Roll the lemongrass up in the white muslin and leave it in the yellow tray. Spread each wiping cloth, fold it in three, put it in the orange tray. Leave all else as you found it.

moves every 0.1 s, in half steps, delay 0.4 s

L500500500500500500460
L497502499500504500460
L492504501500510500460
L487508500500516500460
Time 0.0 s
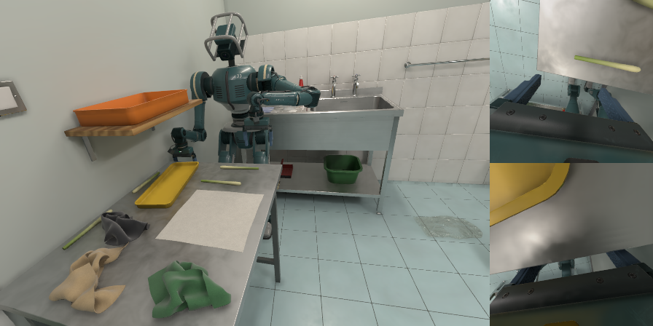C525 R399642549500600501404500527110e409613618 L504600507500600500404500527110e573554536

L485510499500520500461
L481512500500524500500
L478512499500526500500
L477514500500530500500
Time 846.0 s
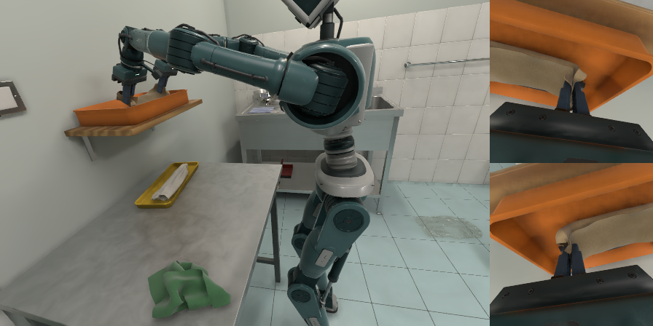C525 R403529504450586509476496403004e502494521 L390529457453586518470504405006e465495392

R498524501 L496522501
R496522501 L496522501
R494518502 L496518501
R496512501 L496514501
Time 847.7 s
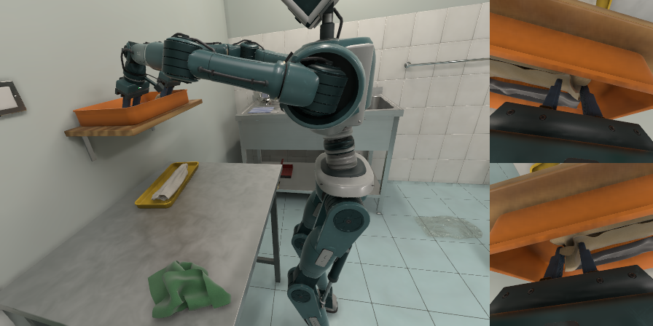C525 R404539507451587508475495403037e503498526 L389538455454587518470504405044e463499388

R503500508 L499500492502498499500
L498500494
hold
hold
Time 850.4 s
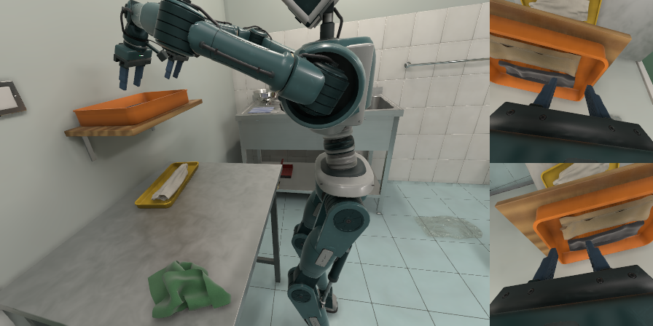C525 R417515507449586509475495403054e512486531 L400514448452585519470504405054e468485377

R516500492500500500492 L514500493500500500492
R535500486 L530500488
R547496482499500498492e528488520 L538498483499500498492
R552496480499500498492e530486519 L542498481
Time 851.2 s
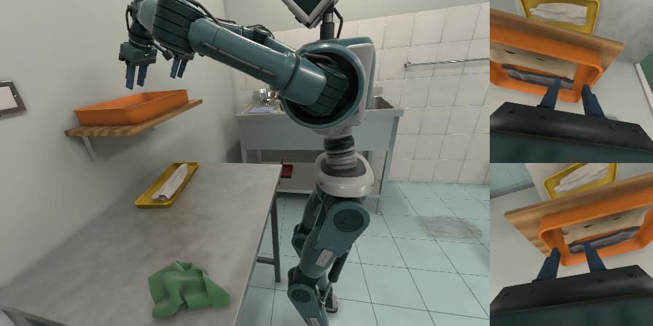C525 R426514504450586509475495403038e518484536 L408514445452586519470504405041e469484370

R572522465498500488500e522496514 L564508472499500492500
R572538458496502482500e511498509 L565518467497502491500
R573552454493504479500e504502505 L563534462495504485500
R574560451492504477500e499506504 L562548460493504479500
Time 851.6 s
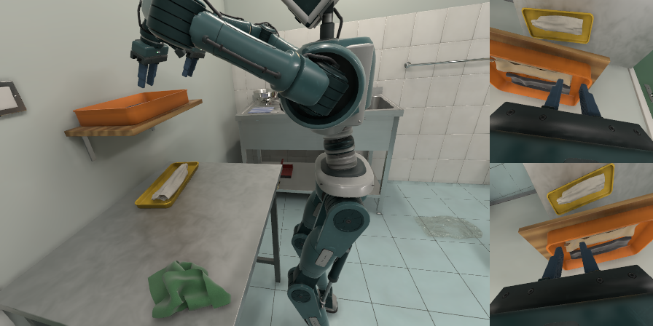C525 R440515498451587508475495403032e524483540 L420514440454587519470505405032e472482361

R574564451492506475500e494510502 L560556460492504477500
R567560456492510477500e491508499 L559558461492504477500
R549556464492520484500e487506494 L555556464495500479500
R529550473492528490500e486502490 L548554469495494480500
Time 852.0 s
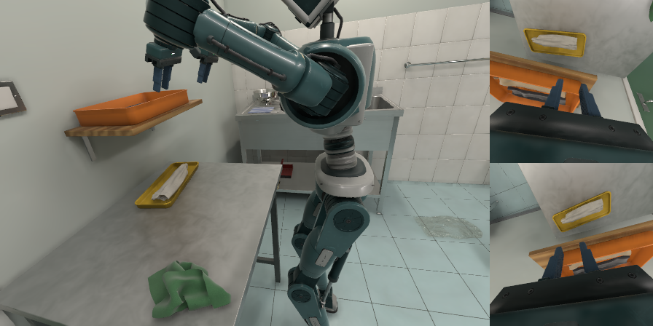C525 R456525489464593506472495404032e526483542 L434520432463591517469505405032e474484352

R518548479493534492500 L535550479497484486500
R513548481494538494500 L524548490499476490500
R511548482494540496500 L515546495499470492500e497504503
R511546483494540496500 L514546497500468494500e497502503
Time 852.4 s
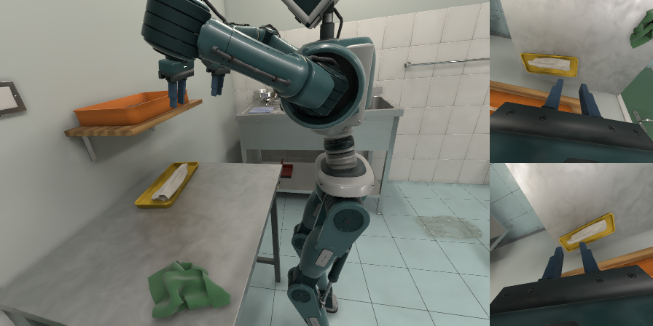C525 R467536481476597505459494409032e524484541 L446532425477596513470506405032e475488345

R513546483495540498500 L514544497502468493500e495506504
R513546481495538498500 L514546497502468493500
R511546482494538496500 L514546497502468493500
R511546482492540496500 L514546497500468494500
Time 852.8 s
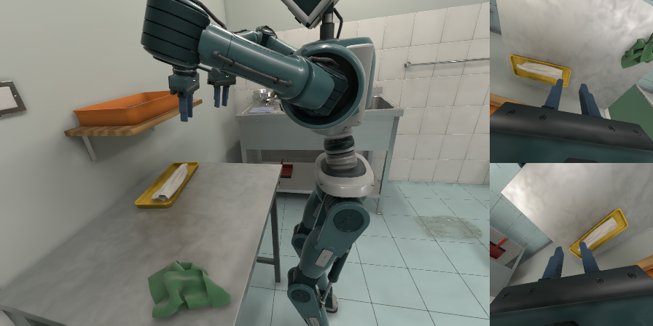C525 R470547477481598507434492425032e520485538 L450543423481598508491507401032e474490344

R513546481492540496500 L515546499500466494500
R513546481494540496500e479506482 L515546499500466494500
R513546481494540496500 L514546497502468493500
R513546481494540496500 L514544497502468493500
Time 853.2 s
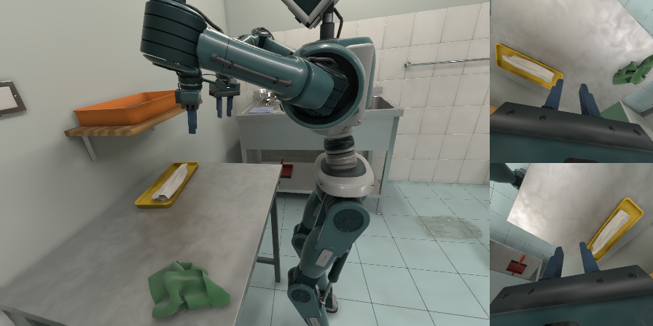C525 R473557473485599508415492448032e515487535 L453552423484599505515508401032e472492345

R513548481494538496500 L516546497502468493500e494508508
R511546482495538498500 L516546497500468494500
R511546482495540498500 L514546497500468494500
R513546481494540496500 L514544497502468493500
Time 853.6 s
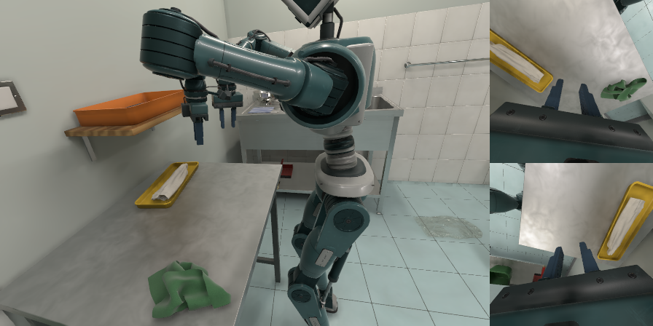C525 R476567469490599507403493475032e510489531 L456562422488599502540507408032e470495347

R511544482494538496500e482516485 L513542500502468495500
R511542482495536498500e484514484 L515542499501470496500
R509536482495532498500e485516488 L512538498500474494500
R510534486495528498500e486520490 L512534498500476494500
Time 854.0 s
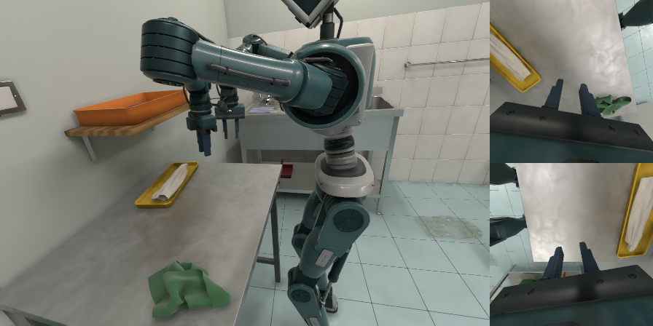C525 R478577465495600506400494504032e506494528 L459572422492600500560505420032e469498349

R508532487495526498500e489516491 L510530499501478496500
R508530487495524498500 L510528499501480497500
R507526489497522499500 L508524499501482497500
R506522492497520499500 L506522500501484496500
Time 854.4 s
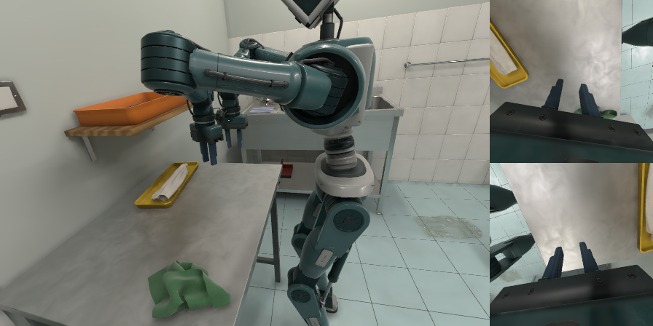C525 R481585462498600503404497529032e503497525 L462580421496600500576502435032e467502350

R504518492497516499500 L506518500501486497500
R504514492497512499500 L504516501499490498500
R502508495 L504508499499494498500
R500504500500502500500
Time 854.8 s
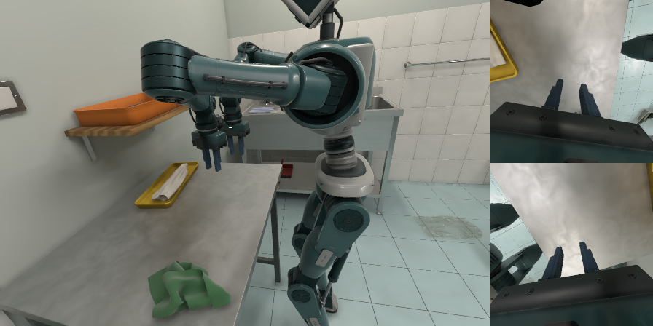C525 R482591459499600501410499545032e501500523 L464586421499600500584501446032e466504351

L500500500
hold
hold
B500502501
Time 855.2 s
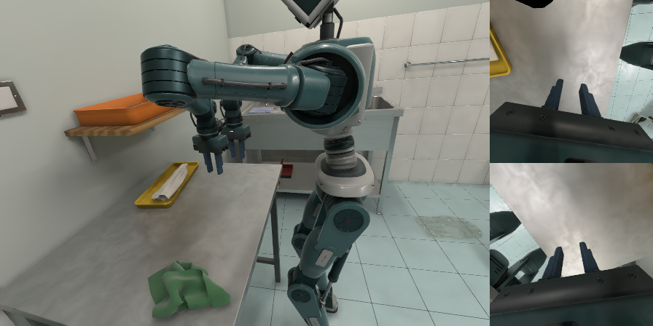C525 R483593458500600500413500549032e500502523 L464588421500600500587500451032e466506351

B501505503
B501510504
B502514506
B502518508
B503521510
B503524511
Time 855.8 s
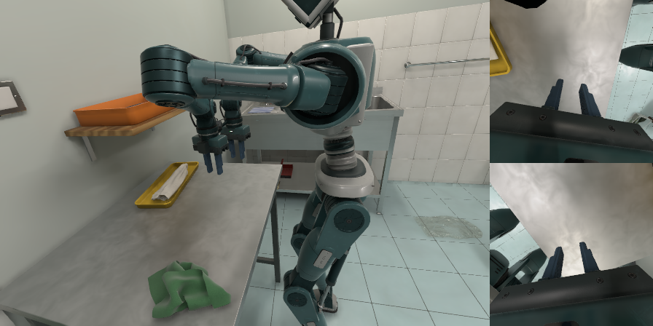C525 R482593457500600500413500549032e498502520 L464588420500600500587500451032e465506349

B503527512
B504530514
B504533515
B504535516
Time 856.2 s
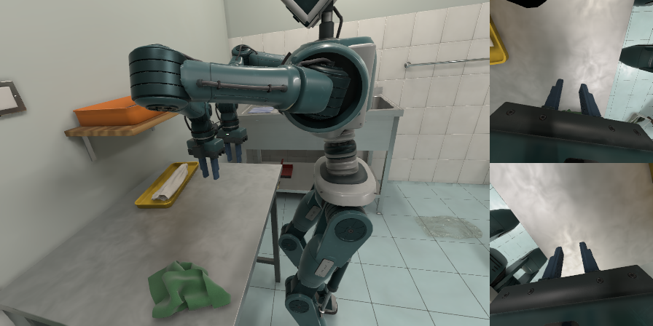C525 R478593447500600500412500547032e493502510 L461588410500600500588500453032e464506338

B504536517
B505538518
B505539518
B505539518
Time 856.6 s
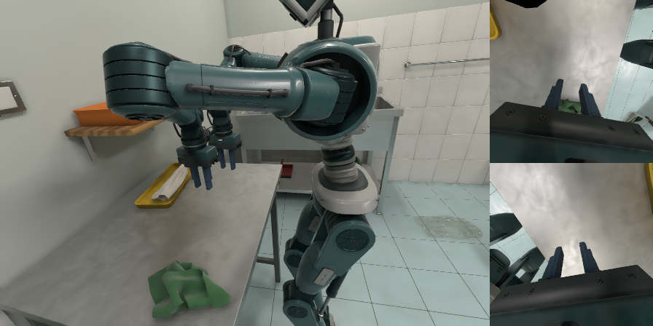C525 R473593431500600500410500543032e484502494 L457588393500600500590500457032e464506320

B504539518
B504539518
B505538518
B505537517
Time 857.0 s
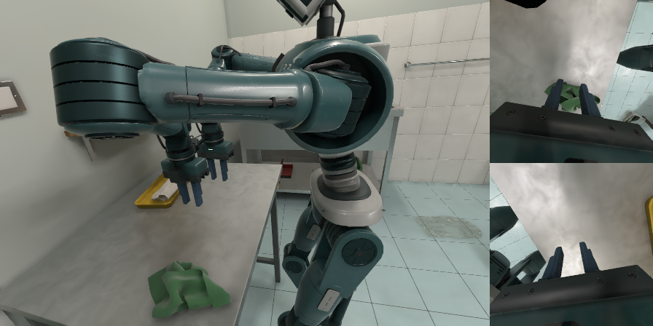C525 R467593411500600500408500538032e475502474 L453588372500600500592500462032e463506300

R500500500 B504536517
B504534516
B504531514
B504528513
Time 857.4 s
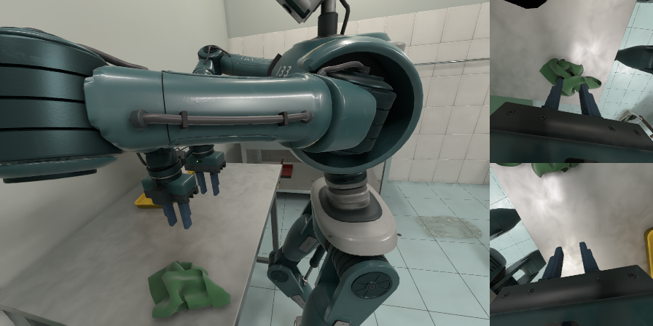C525 R462593390500600500406500533032e467502454 L451588351500600500594500467032e465506279

B503525512
B503522510
B502519508
B502515507
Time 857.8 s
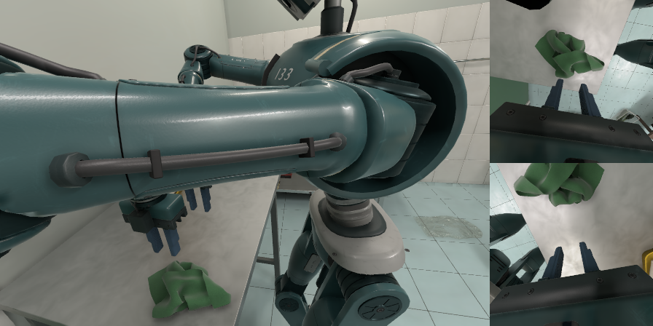C525 R459593372500600500404500529032e461502437 L449588332500600500596500471032e466506262

B501511506
B501507504
hold
hold
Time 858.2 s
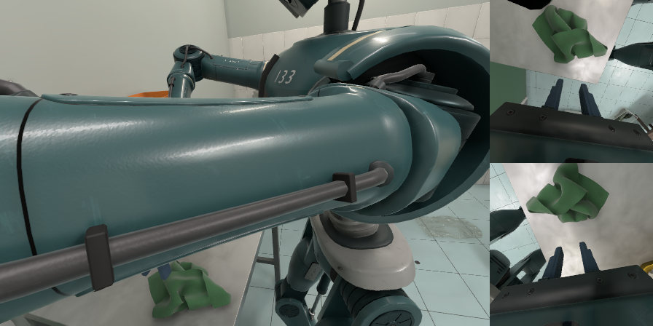C525 R457593361500600500403500526032e457502426 L449588320500600500596500474032e468506252

hold
R499500504498500501500 L499502503500506500500
R500498506494498502500 L495504504500514500500
R499498509492498503500 L494506506500518500500
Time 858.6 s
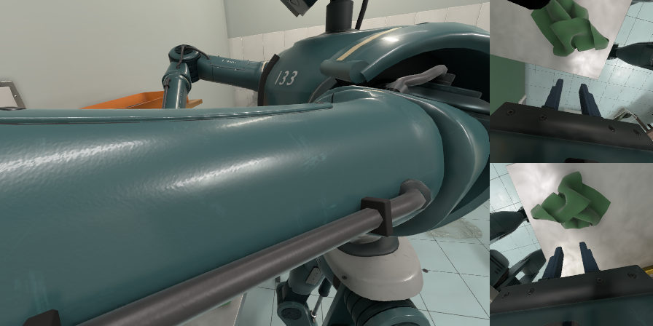C525 R457593357500600500403500525032e457501424 L449588317500600500597500475032e468506250

R499498511490498501500 L492506509500520500500
R499498511490498501500 L492506509500522500500
R498498513490496501500 L492506509500526500500
R496498514488496502500 L491508510500528500500
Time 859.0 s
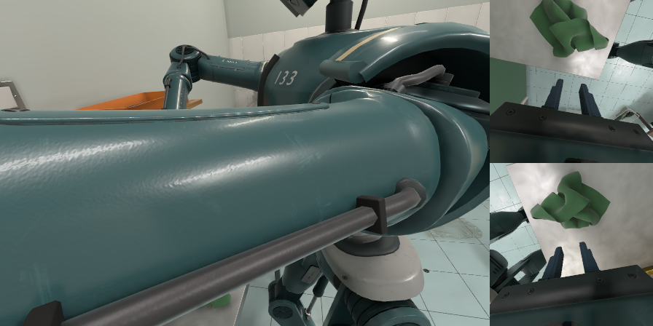C525 R457593359499600498403500524032e457502427 L448588318500600500595500468032e467506251

R499496515486496503500 L489510510500530500500
R497496516487496505500 L489510512500532500500
R498496518484498503500 L489510512500534500500
R498496518484496503500 L489510512500536500500e491502516
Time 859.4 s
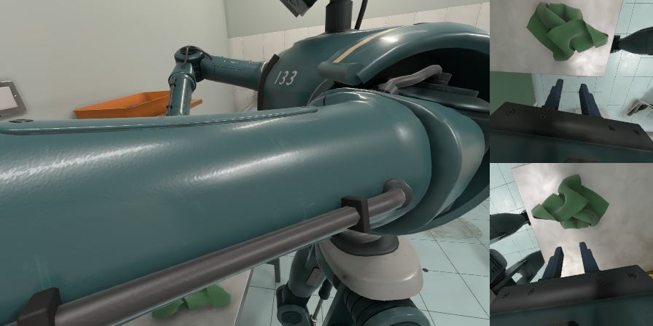C525 R456592361498599490403501523032e460503435 L446590320500600500588500452032e466508253

R498496520484496503500 L487510513501538502500e491498518
R498496520484496503500 L488510515501538502500e492504513
R498496520482496504500 L487510513500538500500e491508516
R498496518482496504500 L487510513500538500500
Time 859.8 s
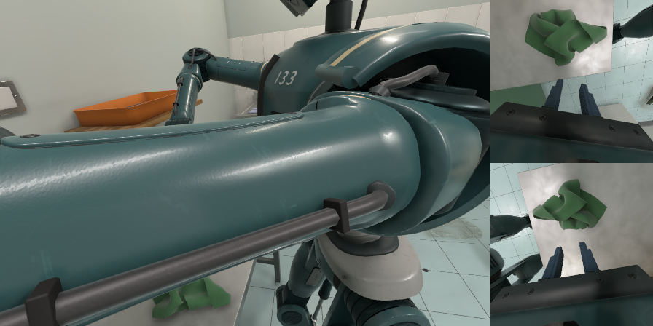C525 R456591365497598479402501520032e464504445 L444592322501600500573499432032e464509255

R498494520484496503500 L487512513500538500500
R498494520484496503500 L486512515500538500500
R498496518484496503500 L488510515500538500500
R498496518482496504500 L488512515500538500500
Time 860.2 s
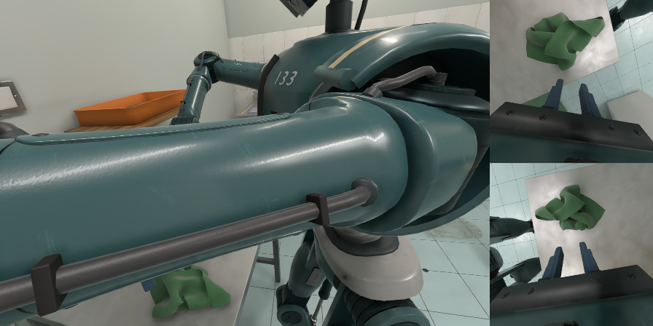C525 R455590369495594467401501517032e471507456 L441594325500600500551500414032e462510259

R496496518482496504500e536510532 L488512515500536500500
R496496518484496501500e536512530 L489516518500538500500
R493496517484496501500e536518530 L490518520501538502500
R495498516484498501500e534522526 L493520522501538502500
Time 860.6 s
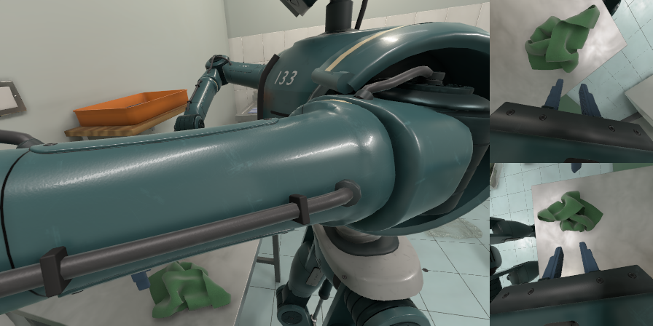C525 R455589373494589455401500514032e478511465 L439597328500600500525500403032e460513262

R495498516484498501500e534520524 L491520522500538500500
R495498516484496501500e533522523 L493522523500538500500
R493498517482496502500e532522519 L491520524500538500500
R493498517482496502500 L491520524500538500500
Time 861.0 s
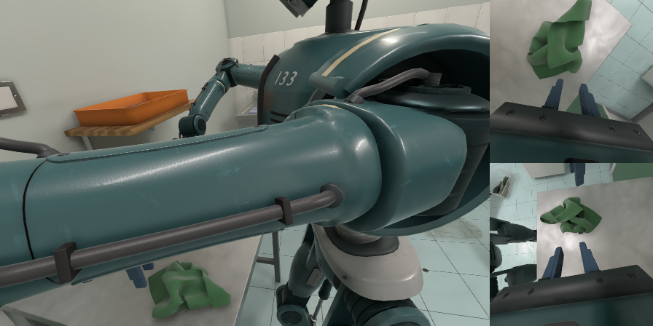C525 R454589376494583444401501511032e486514472 L436600332500600500497500400032e458515267

R494498519484496503500 L493520523500538500500
R496498518484496501500 L493520522500538500500
R496498518484498501500 L491520522500538500500e493510528
R495498516484496501500 L491520522500536500500
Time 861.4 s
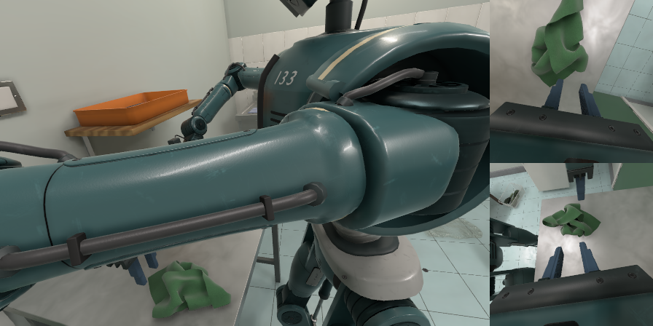C525 R453588380495575434400501508032e493519476 L434605337500600500469500405032e456519272

R495496516484496503500 L493518523501534502500
R496496514486498503500 L494516521501532502500
R496498514485498501500 L494516519500530500500
R496498514487496500500 L495514516500528500500
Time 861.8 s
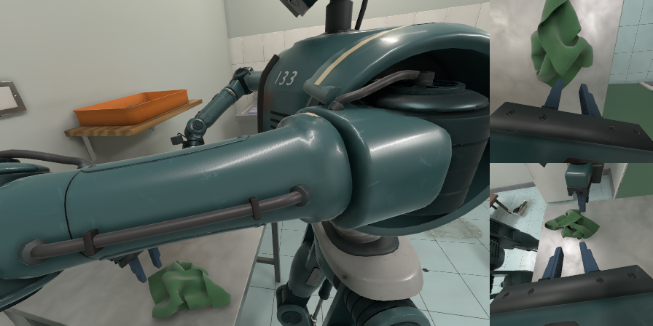C525 R452588384496566425400501506032e499523479 L433609342500600500443500418032e454522278

R496498512490498501500 L494514515500526500500
R497498510490498501500 L496512512500522500500
R499498509492498501500 L498510511500518500500
R498498507494498502500 L495508510500514500500
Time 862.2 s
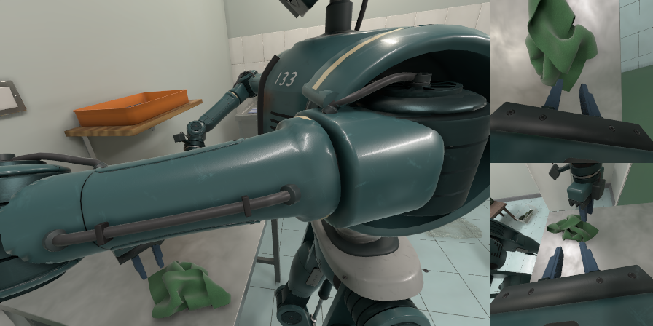C525 R451587387498557418400501504032e502526480 L431613346500600500425500433032e454525282

R498500505494500502500 L496506508500512500500
R499500503 L499504504
hold
hold
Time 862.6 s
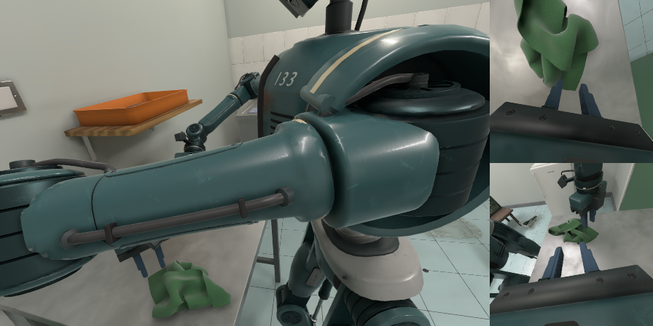C525 R450587389499552414400500502032e504528481 L430615349500600500416500446032e453527285

R500500500
hold
hold
L499500498
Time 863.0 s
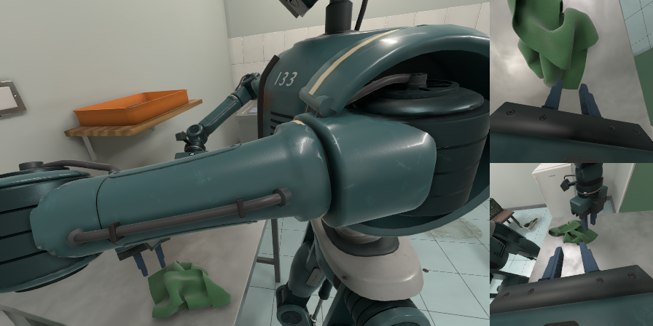C525 R450586389498550413400500502032e504528481 L430616350500600500414500449032e453528286

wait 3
L501508502500502500500
L499518504
L499528504e501512510
L499532504e502514512
L501534504503500501500e501518510
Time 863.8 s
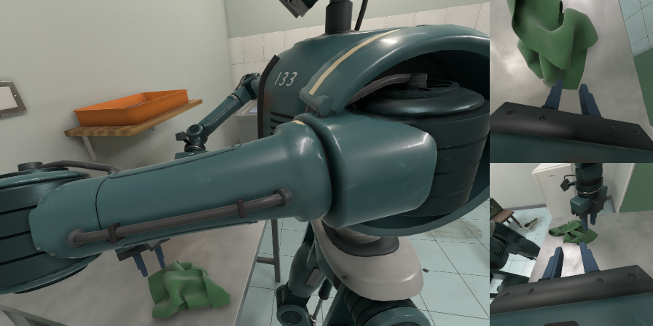C525 R450587389498550413400500502032e504528481 L430616349500600500414500449032e453528286

L501532504
L498528501
L500522500
hold
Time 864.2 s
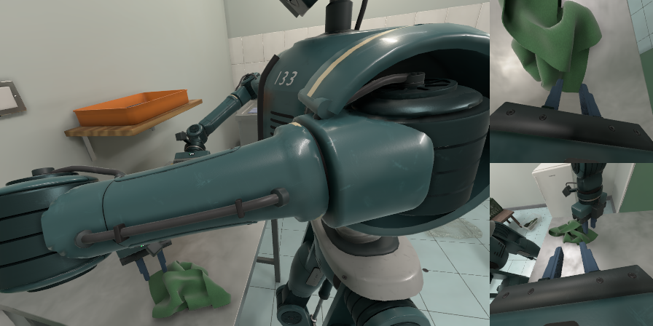C525 R450586389498550413400500502032e504528481 L430622351500600500413500450032e454532288

hold
L500500500
hold
hold
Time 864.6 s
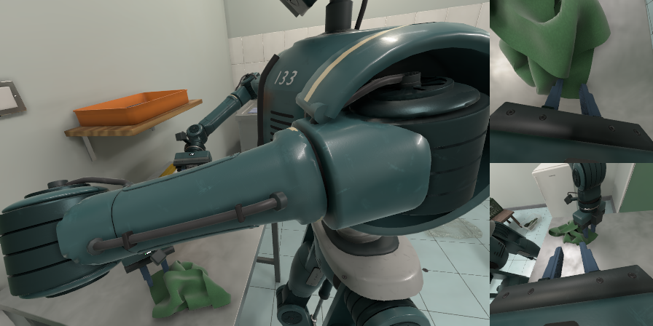C525 R450587389498550413400500502032e504528481 L430627351500600501413500450032e454535289

L500502500
L500504500
hold
L500504500
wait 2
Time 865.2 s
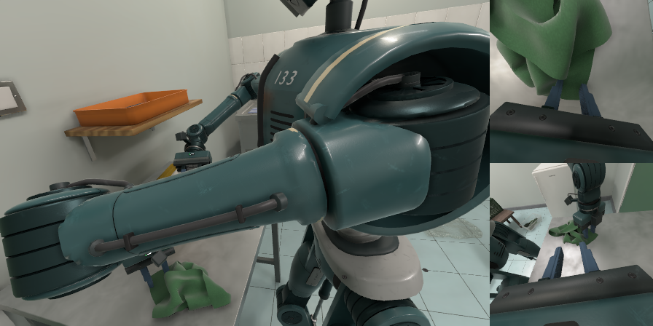C525 R450586389498550413400500502032e504528481 L430628351500600501413500450032e454535289

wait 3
L503506501499500498492
L505506502
L508504504
L508504504
L508506504
L508506504
L510506503500500500492
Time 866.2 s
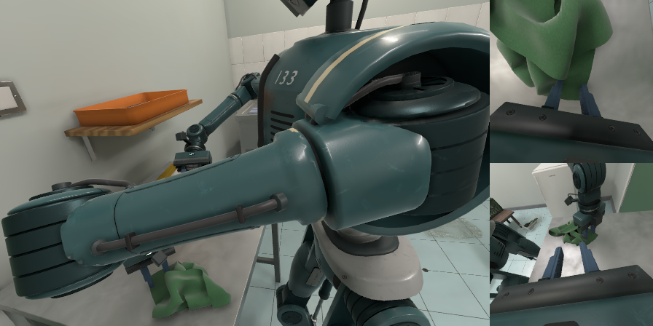C525 R450587389498550413400500502032e504528481 L430628351500600500414500450032e454535290

L510506503
L507504502500500500493
L505506502
L503506501499500498496
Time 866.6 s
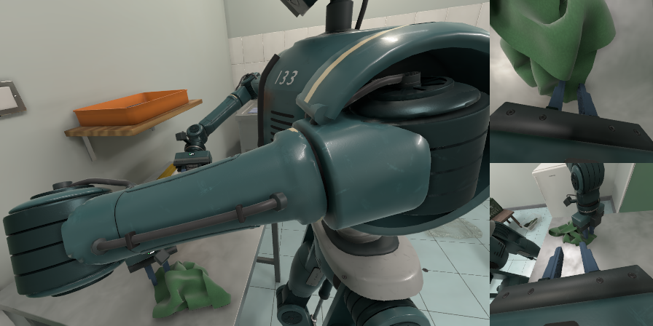C525 R450586389498550413400500502032e504528481 L432628352500600501414500450017e454535290

hold
L502504499500500500497
hold
L502506499
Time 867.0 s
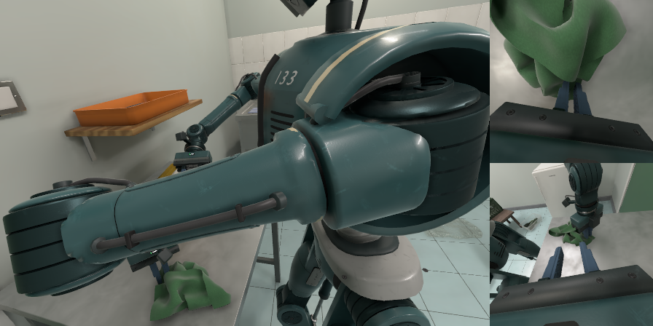C525 R450586389498550413400500502032e504528481 L432628352499600500414500450004e454535290

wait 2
L498494501499498498500
L496482501499496498500
L491472503499496498500
L491468503499494498500
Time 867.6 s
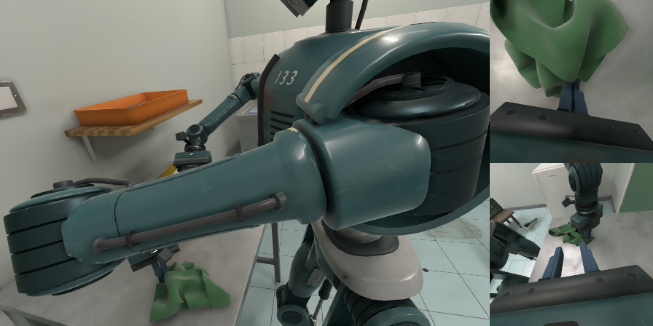C525 R450586389498550413400500502032e504528481 L432628352499600500413499450002e454535290

L491464505500492500500
L491464505500490500500
L489462504500488500500
L487460505500486500500
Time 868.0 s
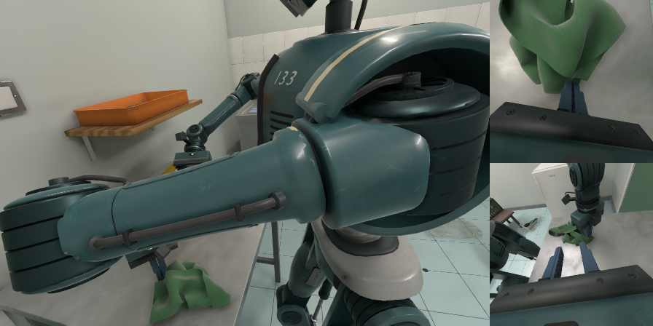C525 R450586389498550413400500502032e504528481 L431624353500600500415500448002e454533290

L487460506500482500500
L487458505499480498500e498474505
L486454507500478500500e499470503
L486452507500478500500e499474503
